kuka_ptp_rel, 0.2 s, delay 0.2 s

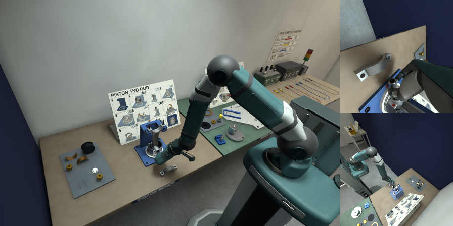R joints 55 53 123 -32 -72, 312 -402 49, -28 -59 -76, 94 -2 -34, 7, tips 15 31 124, 16 61 125, 7 45 63. Torso joints 796. Base. Camera 690 140 856, -47 -64 -61, -85 52 10

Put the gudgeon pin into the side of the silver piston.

PTP_REL {A1 0.56, A2 0.34, A3 -1.05, A4 0.32, A5 -0.88}
GRIP(0.0)
